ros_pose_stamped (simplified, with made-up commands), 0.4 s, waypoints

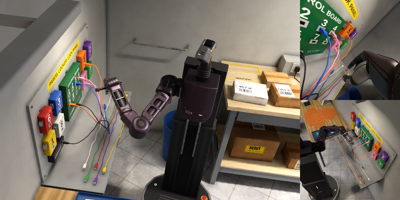R 99 -509 1143, -26 -17 -95, -82 -47 31, 12, tips 13 22 104, 13 57 105, 5 36 62, -8 34 56, -18 32 50. Base. Camera 1429 54 2152, -79 -18 -59, -28 96 8
pose: {position: {x: 0.0989, y: -0.5090, z: 1.1434}, orientation: {x: 0.856, y: -0.493, z: -0.070, w: 0.142}}
gripper: {position: 0.0118}
thumb: {thumb_x: 0.0127, thumb_y: 0.0222, thumb_z: 0.1041}
index: {index_x: 0.0130, index_y: 0.0570, index_z: 0.1053}
middle: {middle_x: 0.0052, middle_y: 0.0363, middle_z: 0.0620}
ring: {ring_x: -0.0083, ring_y: 0.0340, ring_z: 0.0556}
little: {little_x: -0.0177, little_y: 0.0324, little_z: 0.0501}
base: {forward: 0.0000, left: 0.0000, turn_left: 0.000}

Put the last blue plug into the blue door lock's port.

pose: {position: {x: 0.0102, y: -0.4999, z: 1.0820}, orientation: {x: 0.906, y: -0.350, z: -0.227, w: 0.070}}
gripper: {position: 0.0120}
thumb: {thumb_x: 0.0126, thumb_y: 0.0224, thumb_z: 0.1041}
index: {index_x: 0.0129, index_y: 0.0568, index_z: 0.1052}
middle: {middle_x: 0.0051, middle_y: 0.0364, middle_z: 0.0622}
little: {little_x: -0.0175, little_y: 0.0324, little_z: 0.0502}
base: {forward: 0.0001, left: -0.0002, turn_left: 0.000}
